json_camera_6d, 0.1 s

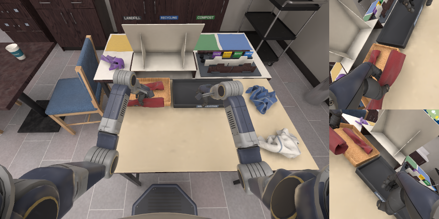R 193 -44 749, 0 56 83, -25 -80 54, 36, tips 15 22 124, 21 72 125, 4 72 126, -12 73 122, -28 75 109. L -115 -36 753, -16 67 73, -47 60 -65, 0, tips 17 -39 123, 21 -55 125, 4 -54 124, -13 -52 123, -28 -52 110. Base. Head 0 56. Camera 706, 0 -56 -83
{"right": {"position": [0.193, -0.044, 0.749], "rotation": [-0.967, 0.209, -0.145, -0.254, -0.803, 0.539], "gripper": 0.036, "thumb": [0.015, 0.022, 0.124], "index": [0.021, 0.072, 0.125], "middle": [0.004, 0.072, 0.126], "ring": [-0.012, 0.073, 0.122], "little": [-0.028, 0.075, 0.109]}, "left": {"position": [-0.115, -0.036, 0.753], "rotation": [0.870, 0.445, -0.215, -0.466, 0.597, -0.653], "gripper": 0.000, "thumb": [0.017, -0.039, 0.123], "index": [0.021, -0.055, 0.125], "middle": [0.004, -0.054, 0.124], "ring": [-0.013, -0.052, 0.123], "little": [-0.028, -0.052, 0.110]}, "base": [0.000, 0.000, 0.000], "head": [0.000, 0.979]}

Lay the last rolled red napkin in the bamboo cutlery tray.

{"right": {"position": [0.193, -0.044, 0.749], "rotation": [-0.967, 0.209, -0.145, -0.254, -0.803, 0.539], "gripper": 0.035, "thumb": [0.015, 0.022, 0.124], "index": [0.021, 0.072, 0.125], "middle": [0.004, 0.072, 0.126], "ring": [-0.012, 0.072, 0.122], "little": [-0.028, 0.074, 0.109]}, "left": {"position": [-0.115, -0.036, 0.753], "rotation": [0.870, 0.445, -0.215, -0.466, 0.597, -0.653], "gripper": 0.000, "thumb": [0.017, -0.052, 0.118], "index": [0.020, -0.047, 0.122], "middle": [0.005, -0.051, 0.123], "ring": [-0.013, -0.050, 0.122], "little": [-0.028, -0.052, 0.110]}, "base": [0.005, -0.005, -0.002], "head": [-0.001, 0.979]}
